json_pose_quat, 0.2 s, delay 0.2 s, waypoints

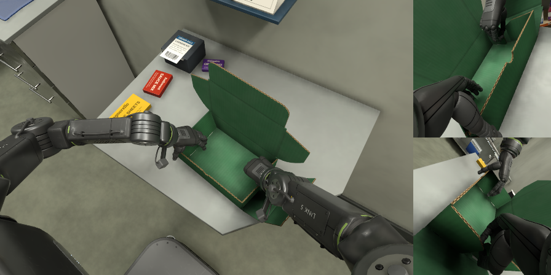R 504 -84 33, 19 -5 -98, 20 98 -1, 0, tips 6 26 92, 17 37 90, 6 38 50, -8 36 44, -18 35 43. L 454 119 42, -8 5 -100, -87 48 9, 80, tips 13 8 104, 17 -85 105, 4 -84 105, -10 -79 102, -21 -83 88. Base. Camera 267 -164 751, 32 34 -89, 61 -79 -8
{"right": {"position": [0.504, -0.084, 0.033], "rotation": [0.099, 0.102, 0.990, -0.014], "gripper": 0.000, "thumb": [0.006, 0.026, 0.092], "index": [0.017, 0.037, 0.090], "middle": [0.006, 0.038, 0.050], "ring": [-0.008, 0.036, 0.044], "little": [-0.018, 0.035, 0.043]}, "left": {"position": [0.454, 0.119, 0.042], "rotation": [0.020, 0.508, -0.860, -0.043], "gripper": 0.080, "thumb": [0.013, 0.008, 0.104], "index": [0.017, -0.085, 0.105], "middle": [0.004, -0.084, 0.105], "ring": [-0.010, -0.079, 0.102], "little": [-0.021, -0.083, 0.088]}, "base": [0.000, 0.000, 0.000]}

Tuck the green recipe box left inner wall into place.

{"right": {"position": [0.501, -0.084, 0.019], "rotation": [0.079, 0.105, 0.991, -0.002], "thumb": [0.017, 0.052, 0.074], "index": [0.021, 0.023, 0.075], "middle": [0.005, 0.039, 0.053], "ring": [-0.009, 0.036, 0.047], "little": [-0.017, 0.034, 0.043]}, "left": {"position": [0.459, 0.135, 0.036], "rotation": [0.031, 0.443, -0.894, -0.063], "thumb": [0.012, 0.011, 0.104], "index": [0.017, -0.089, 0.104], "middle": [0.004, -0.089, 0.105], "ring": [-0.010, -0.089, 0.102], "little": [-0.024, -0.088, 0.086]}}
